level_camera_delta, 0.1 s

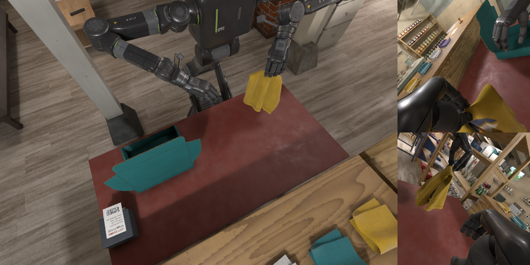R 6 700 552, 30 95 -7, 92 -31 -23, 47, tips 16 16 124, 21 78 125, 4 78 126, -13 78 122, -28 80 109. L 263 635 628, -4 99 -13, 33 14 93, 0, tips 16 -37 125, 21 -52 126, 4 -50 127, -12 -47 122, -27 -49 109. Base. Camera 932, -4 88 48, 100 5 0

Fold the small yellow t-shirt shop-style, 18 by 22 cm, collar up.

R500500500500500500499t500500500i499500499r500500500l501500500 L503497504500514500500t504461480i498523489m501513493r500500500l500499500 B500500500
